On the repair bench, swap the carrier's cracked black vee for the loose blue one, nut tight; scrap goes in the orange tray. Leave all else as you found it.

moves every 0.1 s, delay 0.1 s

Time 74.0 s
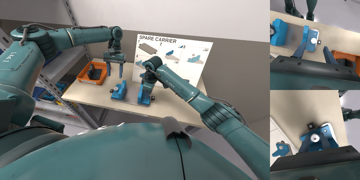C551 R517623339500600500461500408036e567580284 L469602356492590458402501522060e419540328 E518551

R499501500500456500500
R499501500500446500500
R500502500499445501500
R500501500499444501500
R500501500500444501500
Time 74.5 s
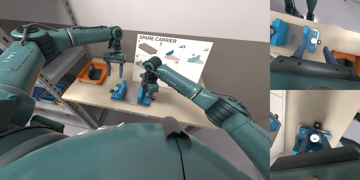C551 R516624339500600500550500413036e570574287 L469601356491590458402501522060e419540328 E518551

R499501500500444501500
R499501501500445501500
R500501501500445500500
R500500500500444500500
R500500500500444501500e503494502
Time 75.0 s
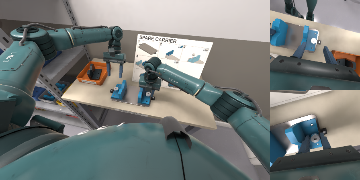C551 R516625339500600500600500498036e573569289 L469601356491590458402501522060e419540328 E518551

R499500500499444501500
R500500500499444500500
R499499500500444501500
R500500500500445501500
R500500500500445501500
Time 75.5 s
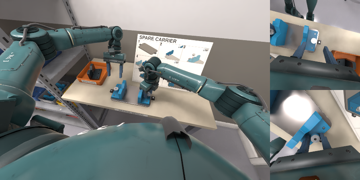C551 R516625339500600500554500584036e574565290 L469601356491590458402501522060e419540328 E518551

R500500500500444500500
R500500500500444500500
R500500500499444501500
R500500500499444501500
R500499500500445500500
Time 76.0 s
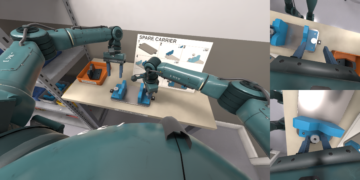C551 R516625339500600500456500590036e574561292 L469601356491590458402501522060e419540328 E518551

R500499500500445500500
R499500500499444500500
R500500500499444501500e499498501
R500500500500444501500
R499501499500448501500
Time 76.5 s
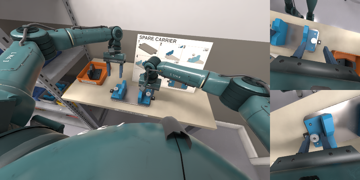C551 R516625339500600500400500509036e574558292 L469602356492590458402501522060e419540328 E518551

R500500500500467500500
R500500500
R500500500500498500500
R500500500500500500464
hold
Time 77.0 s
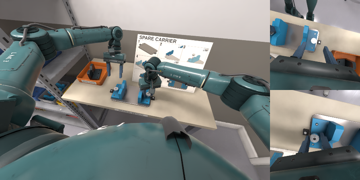C551 R516625339500600500402500479032e574558293 L469602356491590458402501522060e419540328 E518551

hold
hold
R499500500500504500500
R499500500500522500500
R499500500500541500500
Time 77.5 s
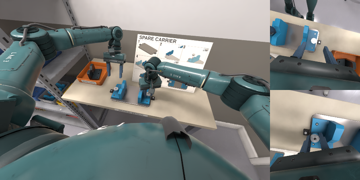C551 R516625339500600500400500492028e574558292 L469602356491590458402501522060e419540328 E518551

R499500500500551500500
R499500500500553499500
R499500500500553499500
R498500500500553499500
R498500500500554499500e498508498
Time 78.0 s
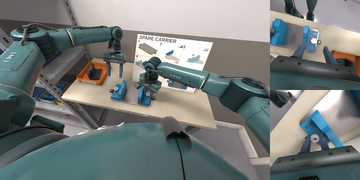C551 R516625339500600500435500576028e574560292 L469602356491590458402501522060e419540328 E518551

R498500500500554500500
R498500500501554500500
R498500500501554500500
R499500500500553500500
R499500500500553500500
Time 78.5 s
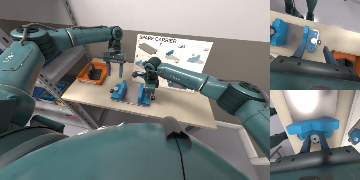C551 R516625339500600500526500596028e574563291 L469601356491590458402501522060e419540328 E518551

R499500500500554500500
R499500500500554500500e497510497
R499500500501553499500
R499500500501553499500
R499500500500553499500
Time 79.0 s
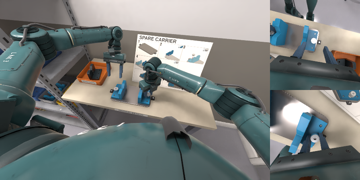C551 R516625339500600500595500532028e573568289 L469602356491590458402501522060e419540328 E518551

R499500500500553499500
R499501500500553499500
R499501500500553499500
R499501500500553499500e495512496
R499501500500554499500
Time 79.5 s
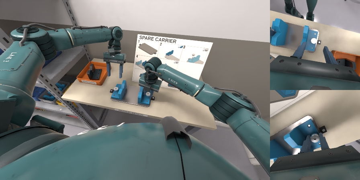C551 R516625339500600500580500440028e571572288 L469601356491590458402501522060e419540328 E518551

R499501500500554499500
R500501500500553499500
R500501499500553499500
R500501499500553499500
R499501499500553499500
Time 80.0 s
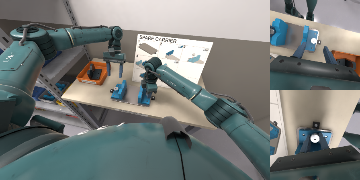C551 R516625339500600500495500400028e569577286 L469601356491590458402501522060e419540328 E518551

R499501499500549500500
R500501499500532500500
hold
hold
hold
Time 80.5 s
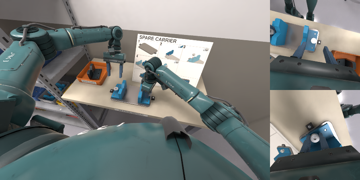C551 R516625339500600500450500414028e567580285 L469601356491590458402501522060e419540328 E518551

R500501499500500500510
R500501499500500500507
hold
hold
R500500500500488500500e499500500
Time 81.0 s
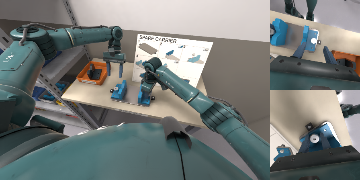C551 R516625339500600500450500414035e567580284 L469601356491590458402501522060e419540328 E518551

R500500500500467500500
R500500501500453500500
R500500501499448500500
R500500500499447501500
R500499500500447501500
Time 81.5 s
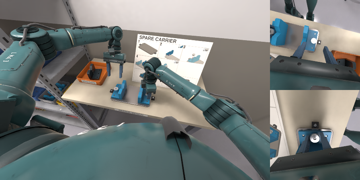C551 R516625339500600500526500404035e570576286 L469601356492590458402501522060e419540328 E518551

R500499500500447501500
R500499500500447501500
R500500500500448500500
R500500500500448500500
R500500501499447501500
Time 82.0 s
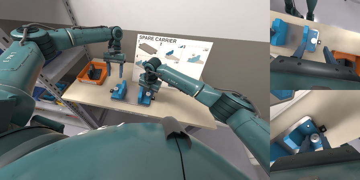C551 R516625339500600501595500467035e572570289 L469601356491590458402501522060e419540328 E518551

R500500500499447501500
R500500500500447501500
R499500500500448500500e501494502
R500499500500448500500
R500500500500447501500
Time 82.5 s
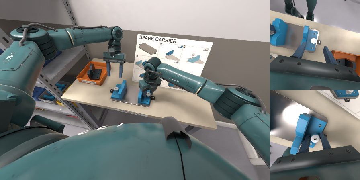C551 R516625339500600500580500560035e573566290 L469601356491590458402501522060e419540328 E518551

R500500500499447501500
R500500500499447500500
R499499500500447500500
R499500500500447501500
R500500500500447501500
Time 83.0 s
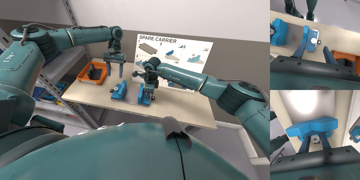C551 R516625339500600500495500600035e574562291 L469601356491590458402501522060e419540328 E518551

R501500500499448500500
R500499501499448500500
R500500500500447501500
R500500500500447501500
R500500500500447500500e499498501
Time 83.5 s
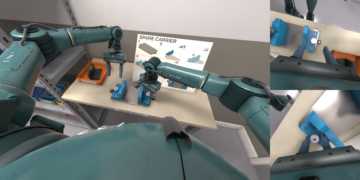C551 R516625339500600500415500553035e574559292 L469601356491590458402501522060e419540328 E518551

R499500500499447500500
R499500500499448500500
R500500500500459501500
R500500500500479501500
hold
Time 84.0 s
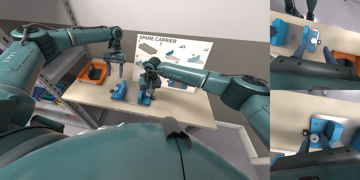C551 R516625339500600500402500479035e574557293 L469602356491590458402501522060e419540328 E518551

hold
R500500500500501500465
hold
hold
hold
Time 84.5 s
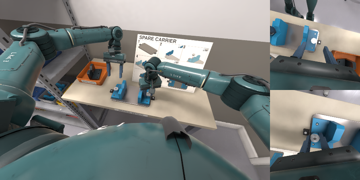C551 R516625339500600500402500480029e574557293 L469602356491590458402501522060e419540328 E518551

R499500499500511500500
R499500499500532500500
R499500499500547500500
R499500499500553499500
R498500499500554499500
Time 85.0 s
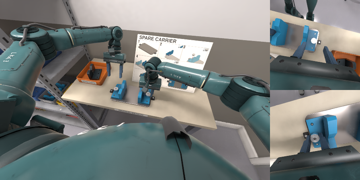C551 R516625339500600500407500537029e574559292 L469601356491590458402501522060e419540328 E518551

R498500499500553499500
R498500499500553499500
R498500499500554499500e498509498
R498500500500554500500
R498500500500553500500
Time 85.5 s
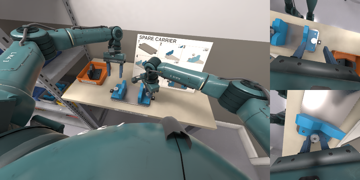C551 R516625339500600500479500598029e574562291 L469601356491590458402501522060e419540328 E518551

R498500500500553500500
R498500500500553500500
R498500500501554500500
R498500500501554500500
R498500500500554500500
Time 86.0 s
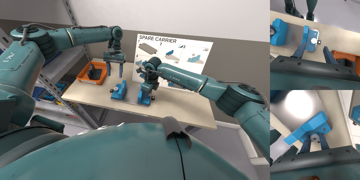C551 R516625339500600500569500573029e574565290 L469601356491590458402501522060e419540328 E518551

R498500501500553499500e495510497
R499501501501553499500
R499501501501554499500
R499501501501554500500
R499501500501554499500
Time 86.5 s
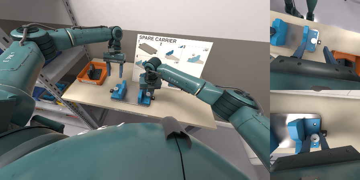C551 R516625339500600500599500484029e572570289 L469601356491591458402501522060e419540328 E518551

R499501500501553499500
R499501500500553499500
R500501500500554499500
R500501500500554499500
R500501500500553499500e493513495
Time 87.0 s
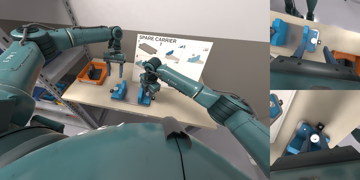C551 R516625339500600500542500409029e571574287 L469601356491590458402501522060e419540328 E518551

R500501500500553499500
R500501500500553500500
R500501499500553500500
R500501499500541500500
R500501499500521500500
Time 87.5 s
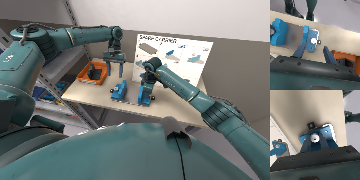C551 R516625339500600500454500411029e567580285 L469601356491590458402501522060e419540328 E518551

hold
hold
R500501499500499500510
R500501499500499500507
hold
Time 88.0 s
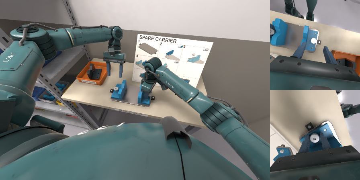C551 R516625339500600500450500414038e567580284 L469601356491590458402501522060e419540328 E518551

hold
R500500500500496500500
R500500500500479500500
R500500500500459500500
R500500501499449500500
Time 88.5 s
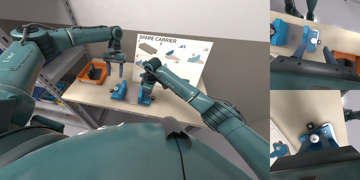C551 R516625339500600500478500402036e568578285 L469601356491590458402501522060e419540328 E518551

R500500501499448500500
R500499500500448501500
R500499500500448501500
R500500500500448501500
R500500500500447501500
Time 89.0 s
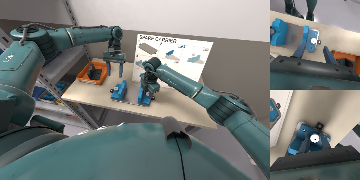C551 R516625339500600500568500426036e571572288 L469601356491590458402501522060e419540328 E518551

R500500500500447500500
R500499500500448500500
R500500500499448501500
R500500500499448501500e501494502
R500500500500447500500
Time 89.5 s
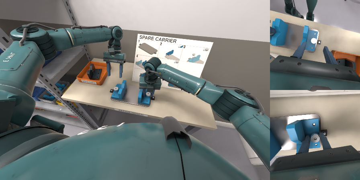C551 R516625339500600500599500514036e573568289 L469601356492590458402501522060e419540328 E518551

R499500500500447500500
R500499501500448501500
R500500500499448501500
R500500500500448500500
R499500500500447500500
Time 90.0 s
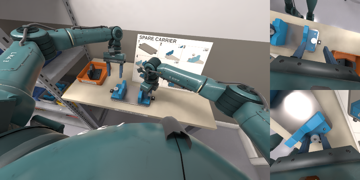C551 R516625339500600500545500589036e574564291 L469601356491590458402501522060e419540328 E518551

R500499500500447501500
R500499500499448501500
R500500500499448500500
R500500500500447500500
R500500500500447501500
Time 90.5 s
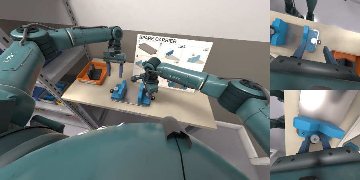C551 R516625339500600500452500588036e574560292 L469601356492590458402501522060e419540328 E518551

R500500500499448501500
R500500501499448500500e498498501
R500500500500451500500
R500500499500469500500
R500500500500489500500
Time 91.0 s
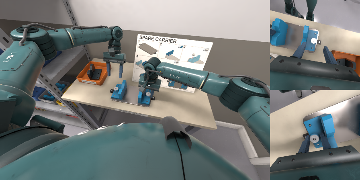C551 R516625339500600500403500523036e574558292 L469601356491590458402501522060e419540328 E518551

hold
R500500500500500500464
hold
hold
hold
